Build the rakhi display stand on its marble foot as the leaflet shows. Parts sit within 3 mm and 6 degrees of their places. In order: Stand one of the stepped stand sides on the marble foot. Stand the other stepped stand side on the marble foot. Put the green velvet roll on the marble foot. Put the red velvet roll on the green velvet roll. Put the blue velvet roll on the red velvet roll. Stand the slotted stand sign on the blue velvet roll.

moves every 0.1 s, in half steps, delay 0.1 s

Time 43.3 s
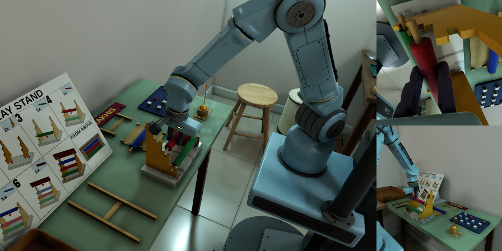C538 R501648423489599504410488541022e559536409

hold
hold
hold
R496506501500502500500
R494512501
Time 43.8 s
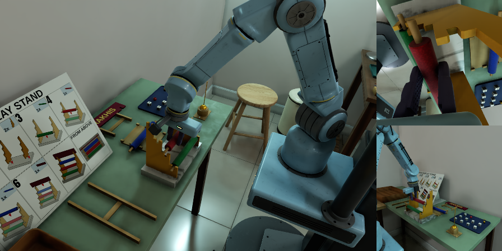C538 R501648423489599504410488541022e559536409

R496514501
R498512500
R500512500
R500514500
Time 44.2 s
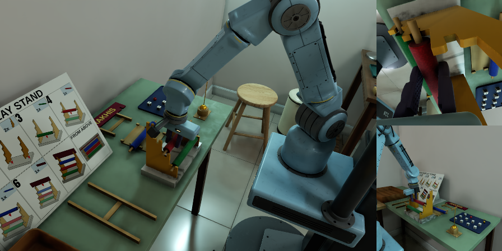C538 R500651423489599504410488542022e557538409

R500512500
R500510500
R500508500
R500506500
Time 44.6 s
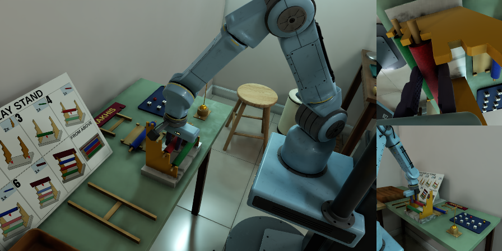C538 R500653423489599504410488542022e555539409

hold
hold
R500502500500500500510
R500502500500500500506
hold
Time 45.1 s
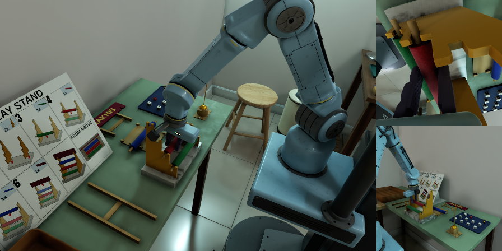C538 R500654423489599504410488542025e555539409

hold
hold
hold
R502480500
R500460500
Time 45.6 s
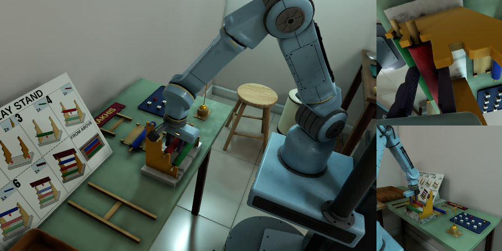C538 R500654423489599504410488542029e555539409

R491454504498502498500
R474460514495504497500
R451478531494504493500
R435500542492504489500
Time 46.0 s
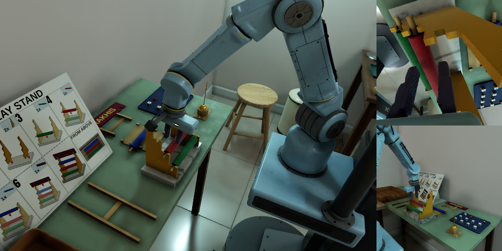C538 R497645424490599503410490543029e558536410

R430530547494502489500
R437548552496498493500
R444560555499494496500
R446562554502490498500
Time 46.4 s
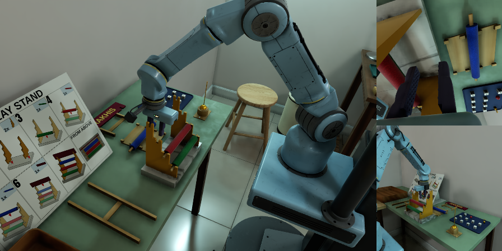C538 R483650434497600498410498544029e544546416

R448560554502490498500
R453554551502492498500
R464542542
R477530525500498500500
